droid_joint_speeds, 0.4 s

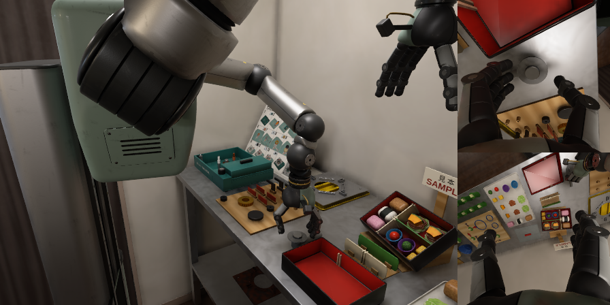R joints 140 13 -126 88 -71 49 67, 550 -103 1334, 0 0 -100, 0 100 0, 126, tips 0 -75 145, 23 74 147, 0 74 147, -23 74 147. L joints 76 29 -107 105 -71 -18 152, 432 121 909, 1 1 -100, -98 22 0, 69, tips 0 44 145, 23 -42 147, 0 -42 147, -23 -42 147. Torso joints 888. Base. Camera 99 -581 1432, 18 92 -34, 98 -20 -3

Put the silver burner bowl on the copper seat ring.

[0.00, 0.00, 0.00, 0.00, 0.00, 0.00, 0.00, 0.00, 0.000, 0.000, 0.000, 0.000, 0.000, 0.000, 0.000, 0.000, 0.000, 0.000, 0.000, 0.000, -0.06, -0.05, -0.02, -0.10, 0.05, -0.03, -0.06, 0.46, 0.000, 0.000, 0.000, 0.000, 0.000, 0.000, 0.000, 0.000, 0.000, 0.000, 0.000, 0.000, 0.000, 0.000, 0.000, 0.000]
